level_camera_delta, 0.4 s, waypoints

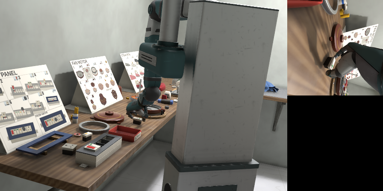R 14 472 1583, 28 76 59, -90 0 43, 34, tips 15 13 125, 15 80 125, 7 44 74. Base. Camera 504, 2 22 98, 100 -10 0

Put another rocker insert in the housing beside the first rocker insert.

R499500500500500500490t500506500i500492500m500500500
